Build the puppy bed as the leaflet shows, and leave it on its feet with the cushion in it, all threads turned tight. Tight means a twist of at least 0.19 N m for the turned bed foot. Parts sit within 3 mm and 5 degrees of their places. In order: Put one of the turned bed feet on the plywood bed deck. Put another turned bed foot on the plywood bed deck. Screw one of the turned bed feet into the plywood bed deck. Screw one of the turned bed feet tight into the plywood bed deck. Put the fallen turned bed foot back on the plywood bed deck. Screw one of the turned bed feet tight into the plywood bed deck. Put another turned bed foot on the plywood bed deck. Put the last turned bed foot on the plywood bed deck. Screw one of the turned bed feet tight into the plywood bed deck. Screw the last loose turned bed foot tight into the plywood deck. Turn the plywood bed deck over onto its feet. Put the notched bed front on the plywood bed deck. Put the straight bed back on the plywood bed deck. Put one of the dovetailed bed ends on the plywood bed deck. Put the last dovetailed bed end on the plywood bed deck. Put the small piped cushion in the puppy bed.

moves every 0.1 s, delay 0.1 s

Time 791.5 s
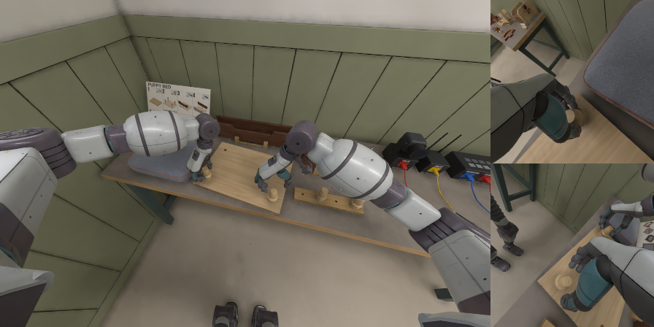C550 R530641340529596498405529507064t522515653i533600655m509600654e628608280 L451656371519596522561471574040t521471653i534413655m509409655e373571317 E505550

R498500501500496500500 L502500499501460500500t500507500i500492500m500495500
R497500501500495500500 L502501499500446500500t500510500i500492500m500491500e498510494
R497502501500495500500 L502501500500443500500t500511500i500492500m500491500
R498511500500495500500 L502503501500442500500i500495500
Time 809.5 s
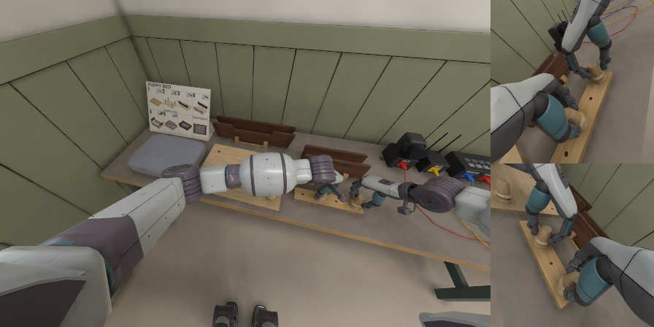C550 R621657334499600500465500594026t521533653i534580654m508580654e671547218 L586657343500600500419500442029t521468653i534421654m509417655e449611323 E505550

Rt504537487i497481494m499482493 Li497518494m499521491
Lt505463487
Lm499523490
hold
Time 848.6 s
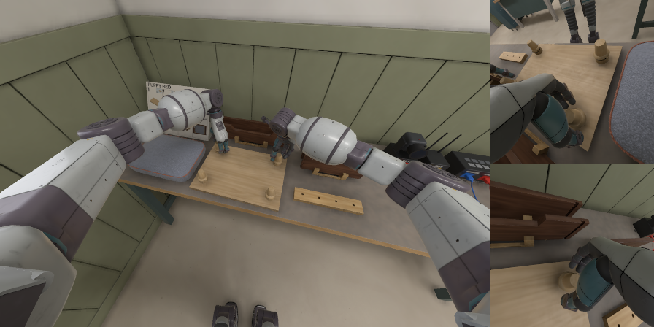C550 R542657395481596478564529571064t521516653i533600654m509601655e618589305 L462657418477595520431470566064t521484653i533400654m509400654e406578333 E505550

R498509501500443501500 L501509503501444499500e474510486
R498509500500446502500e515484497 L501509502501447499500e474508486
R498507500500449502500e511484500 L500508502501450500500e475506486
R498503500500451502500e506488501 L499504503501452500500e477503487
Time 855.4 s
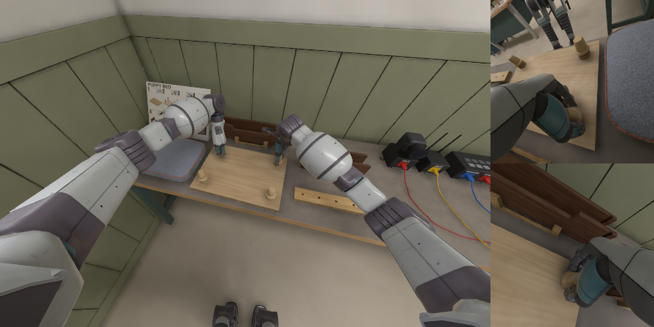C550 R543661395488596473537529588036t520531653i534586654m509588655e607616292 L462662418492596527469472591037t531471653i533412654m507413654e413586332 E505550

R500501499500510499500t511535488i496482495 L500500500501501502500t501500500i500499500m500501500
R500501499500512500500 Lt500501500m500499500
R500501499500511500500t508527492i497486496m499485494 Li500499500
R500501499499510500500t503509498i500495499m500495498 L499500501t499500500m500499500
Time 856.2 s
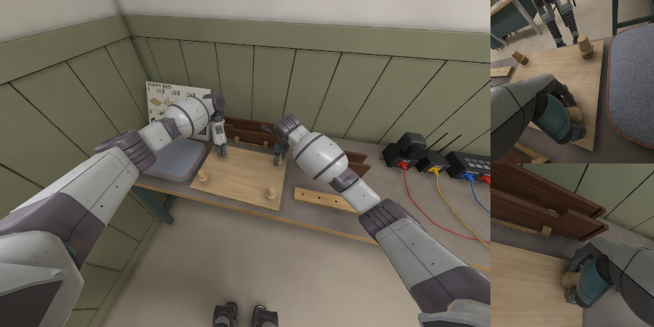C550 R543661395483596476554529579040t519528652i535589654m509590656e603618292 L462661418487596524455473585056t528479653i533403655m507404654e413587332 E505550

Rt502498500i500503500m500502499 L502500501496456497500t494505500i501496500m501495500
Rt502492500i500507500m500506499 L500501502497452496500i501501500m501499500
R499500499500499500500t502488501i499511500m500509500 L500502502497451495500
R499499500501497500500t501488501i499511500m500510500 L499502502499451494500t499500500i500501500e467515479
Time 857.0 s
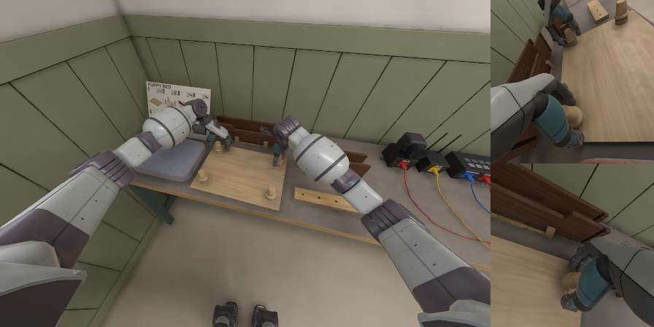C550 R543661395490598480543522587065t521515653i533601655m509601655e607617291 L462663419487599496404486474065t522485653i534399655m509399654e393598317 E505550

R499503498510487496500 L500504499505452494500e483541459
R499506497509491497500 L500506499505453495500e501555456
R499506498509494497500t500502500i500499500m500498500 L499506499506453497500t500499500i500501500m500501500e513556458
R500507499509496497500t500505500i500495500m500495500 L499505499506457498500t500495500i500505500m500504500e514543467
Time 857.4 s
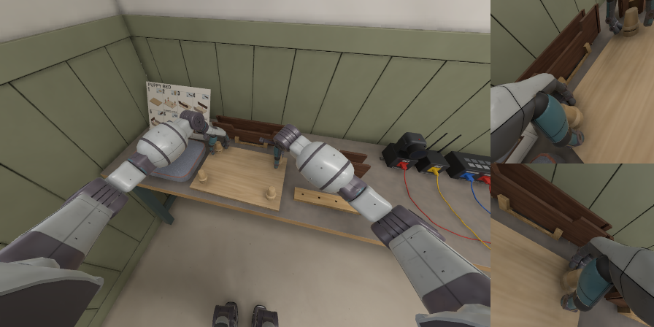C550 R542663395498600492531508595064t521515653i534601655m509600655e612618286 L462664418497600496441495419064t522484653i534400654m509399654e392616302 E505550

R500507499508497498500t500508500i500492500m500492500 L498505499505464499500t500492500i500508500m500508500
R500506499505498499500t500510500i500490500m500490500 L499505500503477500500t499490500i500510500m500510500
Rt500511500i500489500m500489500 L499504500t499489500i500511500m500511500
Rt500510500i500489500m500489500 L499504500500498501500t500490500i499512500m500511500
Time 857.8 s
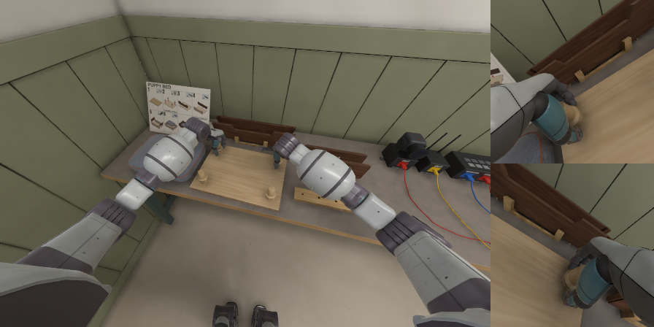C550 R542665395500600500528500596043t521526653i534589655m509589655e613619283 L462664419501600500473500404045t521475654i534410655m509410654e395624296 E505550

Rt500501500i500489500m500493500 Lt500501499i499512500m500511500
Rt501510498i499495499m500495498 Lt500495498i499501499m500501499
Rt502526493i498490497m499489495 Lt501479495i499506498m500506497
Rt504540487i498484494m499484492 Lt503463490i498512496m499511495
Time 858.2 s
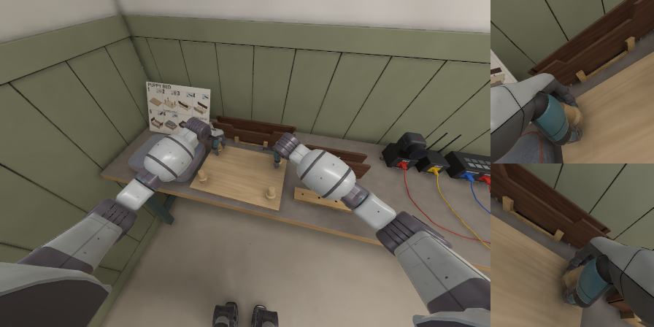C550 R542665395500600500528500596038t521527653i534586655m509586655e613619283 L462665419501600500473500404040t521474653i534414654m509414654e395624295 E505550

Rt504537488m499483493 Lt504461488i498516495m499515494
Rt504538488i498480494m500480493 L500503500t504461488i498519495m499518494
Rt503532490i497482495m500483494
Rt503530491i497484496m500484495
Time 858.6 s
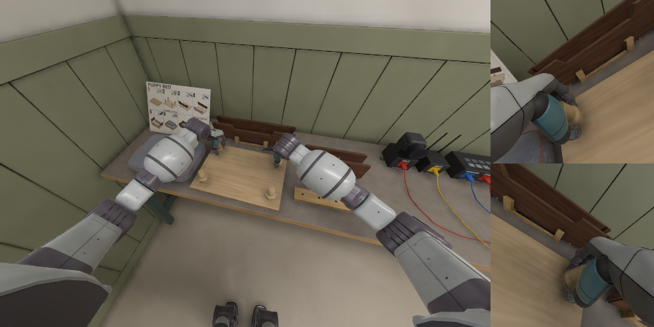C550 R542665394500600500528500596037t522528653i534586654m509586654e613620283 L462665418501600500473500404037t521472653i534415654m508415654e395624295 E505550

Rt503534490i497482496m499482494
Rt504538488i498480495m499480493
hold
Rt503533490i498483495m500483494
R499500501t502531491m500484494
Rt503534489i497482495m499482493
Rt503538487i497480494m499481492
hold
Rm500481493
R500496501501500500500 L501499500501501500500
R500488502505500499500e506496499 L501491500505501499500
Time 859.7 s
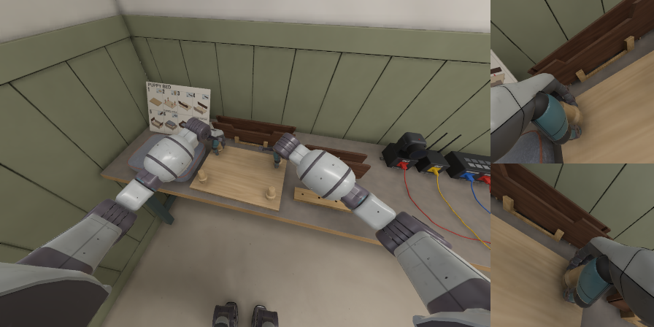C550 R542665394500600500528500596036t521528653i535586655m509585655e613620283 L462664418501600500473500404037t521472653i534415654m508414654e395624295 E505550

R501475502510499497500 L502478501510500498500
R503460502515499495500 L504463501515500496500
R503451500518499495500 L505457500519500495500
R503452500520499495500e514494492 L505458499520500495500
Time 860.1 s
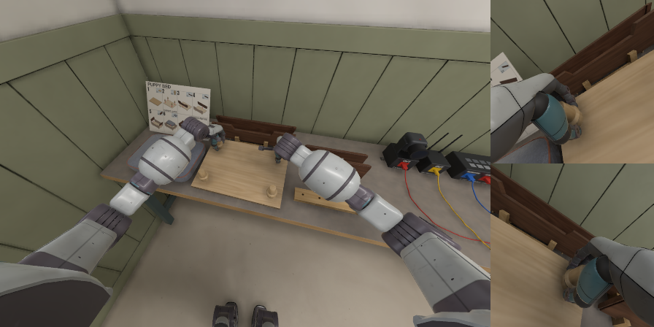C550 R544652396506598519527480594037t522528653i535586655m509586655e617618280 L463652419505598519473520406037t521472653i534415654m508414654e391625289 E505550

R504454501520499494500e513494492 L505460500520500495500
R504459503519499494500e511496492 L505462502520500495500
R504461503519499494500e509497492 L505464503520500495500
R504463503520499495500e509498493 L506466504520500494500
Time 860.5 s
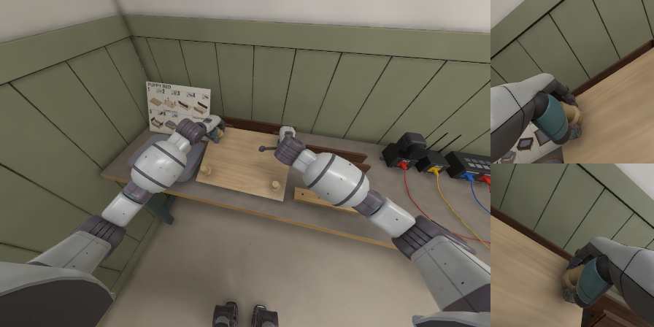C550 R546635399513589544524454585037t522528653i535585655m509585655e622616278 L465635421512589545476546415037t521472653i534415654m508415654e389629282 E505550

R504464504520499495500e508499493 L506467504520500494500
R505468505520499494500e506500493 L507470504520500495500
R504470506520499494500e505500493 L506472506521500495500
R505473506520499494500e504501493 L507474507521499495500
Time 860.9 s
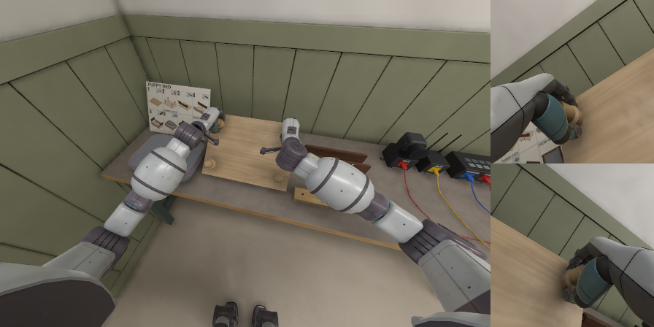C550 R548621402519572567519431570037t521528653i535585655m509585655e624616275 L467621424518573566481569430037t521472653i534416654m508415655e394636276 E505550

R505475507520499494500e503502494 L507476508521499495500
R506476508521499494500e501502495 L508477509522500495500
R506478509521499495500e500502497 L508479510522500495500
R506482510521499495500e499503498 L508483510522499494500
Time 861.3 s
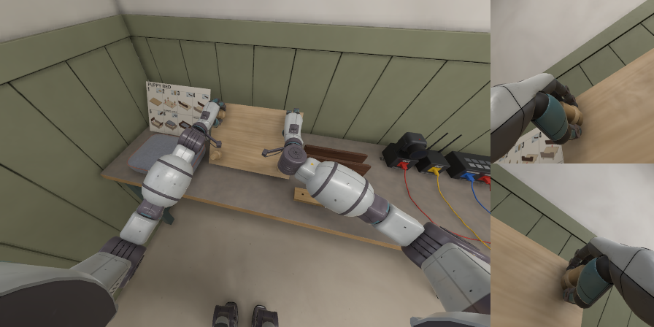C550 R551610406523550584513413548037t521527653i535584654m509584655e625616273 L470611428523550583487586452037t521472653i534416654m508415654e408644272 E505550

R507488511520499494500e496504499 L508488510521499495500
R507493511520500494500e494504501 L509492511521499495500
R507498510520500494500e492504503 L508498510521500495500
R505506507519499495500e491506503 L507505507520499495500
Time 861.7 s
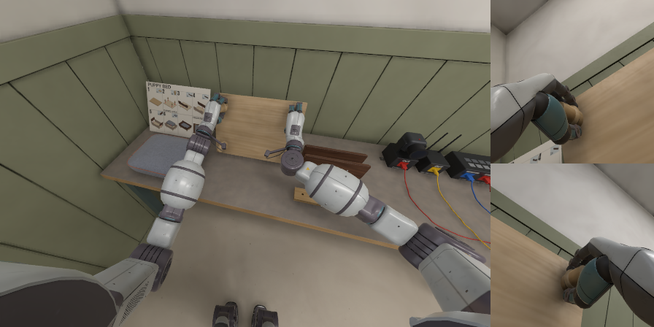C550 R554606412525523594506403523036t521527653i535584654m509584655e623618274 L472607433525524594494597477037t521472653i535416655m508415655e430650270 E505550

R502506501517499495500t505539488i497482495e492506502 L505507501517499496500m500518492
R499504493513500496500e495505500 L502508495513499497500
R497504488509500497500e498504498 L499509490510500498500t505464488i496520494m500521490
R496506487508500497500 L498509488509500498500
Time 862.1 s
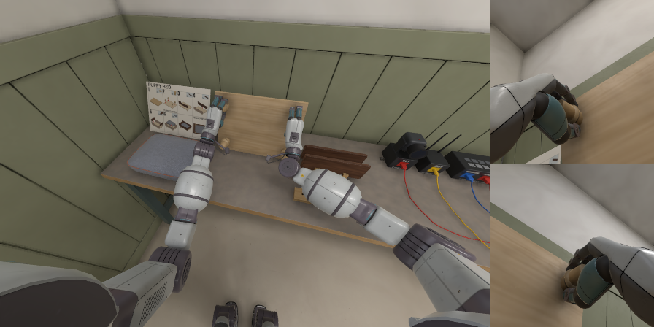C550 R554607410525507597502400506037t521527653i535585655m509585655e621620274 L473607432525507596498600493037t520469653i535413655m508411656e440652269 E505550

R497506490507500498500 L499510491508499498500t505467489i496522493m500524490
hold
R500505502
Lt505466489i497522494m500522492
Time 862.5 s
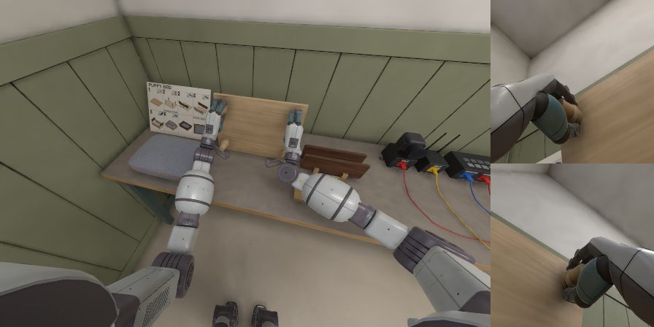C550 R554608408525501597501400501037t521529653i535586655m509586656e621621273 L472608429525502597499600498037t520467652i535411655m508410656e442653267 E505550

L502507504
R500505503t502521495i497488497m500488496
Rt500501500i500498500m500498500
Rt500499500i500499500m500499500
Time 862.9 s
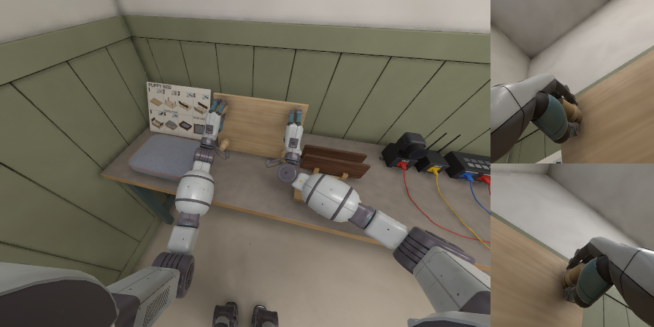C550 R554608407525501597501400501039t521529653i536588656m509589656e621621273 L472608429525501597499600499036t521466652i535410655m508409656e443653267 E505550

Rt500498500i500499499m500499499
Rt500498500i499499499m500499499 L502506503
Rt500497500i499499499m500499499
Rt500493500i499503500m500502499
Rt501490500i499506499m501505498
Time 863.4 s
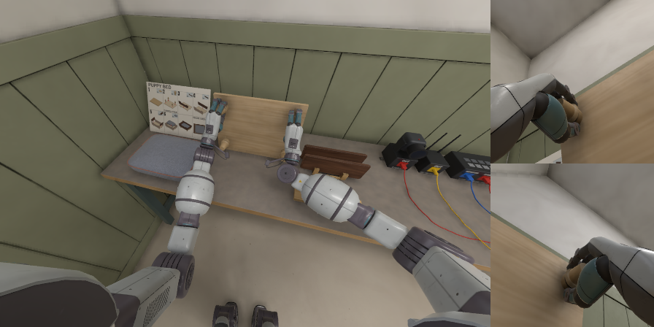C550 R553608407525500597500400500041t521528653i535590655m509591656e621621273 L472608429525501597499600499036t521466652i535410655m508409656e443653267 E505550

Rt501487500i498509499m501508498
Rt501485500i499509499m501511498
Rt500484500i500508500m500509499 Li496524493m500524490
Rt500487500m500504500
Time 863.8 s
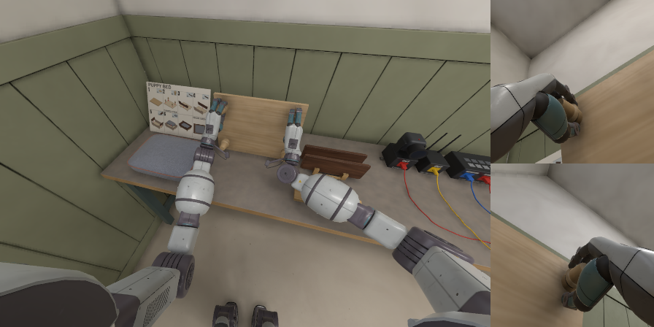C550 R553608407525500597500400500065t522515652i534600654m510601654e621621273 L472608429525502597499600498037t521466652i535410655m508409656e443653267 E505550

Rt500491501
hold
Rt500497500
Rt499499500
Rt499500500
Rt499501500
Rt499502500
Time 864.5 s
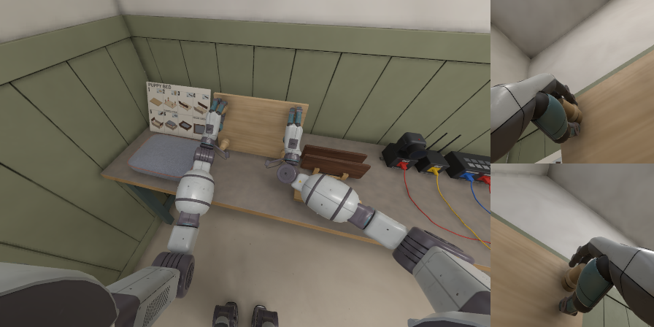C550 R553608407525501597500400501075t522508653i534603654m510603654e621621273 L472608429525502597499600498037t521466652i535410655m508409656e442653267 E505550

Rt499503500
R501502501t499504500
R500501498t499504500
R498501490t499504500
R495502479t500502500
R492502470
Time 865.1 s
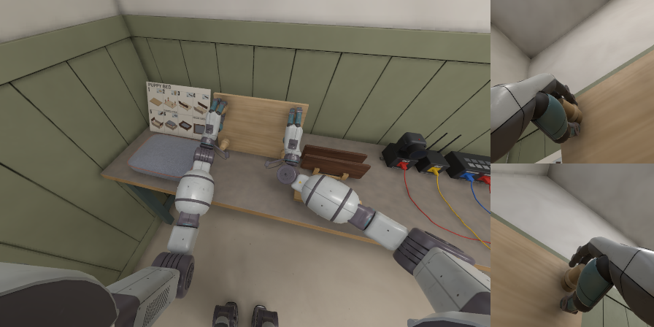C550 R552608404525500597500400500070t521512653i534603654m510603654e622622270 L472608428525502597499600498037t521466652i535410655m508409656e442653266 E505550

R489500466499500500500e508503484
R483496467496500501500t501503500i500496501m500497501e505503487
R473490472490500503500t501506500i500493501m500494501e498506491
R462485478483500504500t500509500i500490500m500491500e488511498
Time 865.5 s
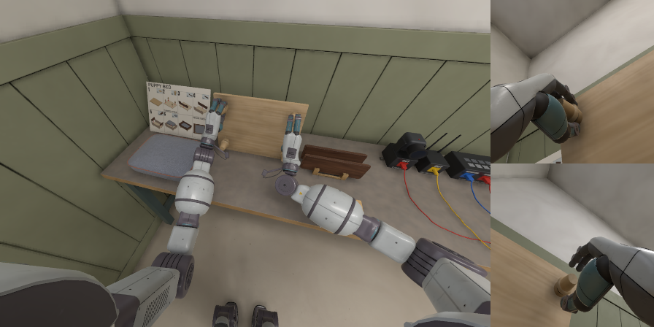C550 R547607390525505597501400504067t521514653i534601655m509602654e623624264 L472608429525502597499600498037t521466652i535410655m508409656e442653266 E505550

R455479483478501505500t500511500i500489500m500490500e477513509
R451476488475501507500t500510500i500494500m500495500e466514520
R450473494472500508500t500503500i500495500m500495500e456512533
R453474502469500508500t500503500m500496500e447507544
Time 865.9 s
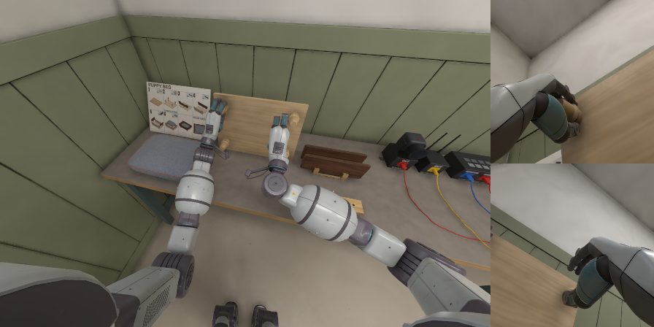C550 R528600383524537590510407535044t521526653i534590655m509592655e610629272 L472608429525502597499600498037t521467652i535411655m508409656e442653267 E505550

R459475513466500509500i499497499m500498499e439499555
R467476527464500509500t501513497i499493498m499494498e436487561
R476480540463499509500t500501500i499500500m500499500e439476562
R487483551465499509500t500505499i500498500m500498500e447468558
